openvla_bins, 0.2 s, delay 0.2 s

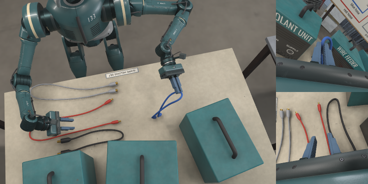R -334 162 1221, 70 12 70, 19 92 -35, 30. L 184 -6 1108, 32 93 -17, -82 18 -54, 7. Base. Camera 1323, -2 -36 -93

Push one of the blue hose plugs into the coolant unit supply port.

128 128 128 128 128 128 70 136 122 139 131 121 124 0 128 128 128
